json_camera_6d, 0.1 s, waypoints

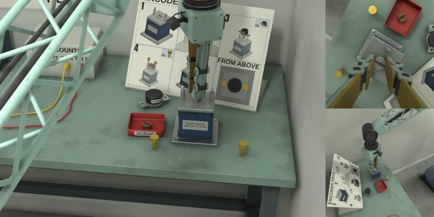R 91 -55 1443, 0 83 56, -28 -54 79, 26. Base. Camera 909, 0 -83 -56
{"arm": {"position": [0.091, -0.055, 1.443], "rotation": [-0.961, 0.154, -0.230, -0.277, -0.540, 0.795], "gripper": 0.026}, "base": [0.000, 0.000, 0.000]}

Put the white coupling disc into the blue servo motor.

{"arm": {"position": [0.091, -0.053, 1.444], "rotation": [-0.961, 0.153, -0.231, -0.277, -0.540, 0.795], "gripper": 0.000}, "base": [0.000, -0.001, 0.000]}
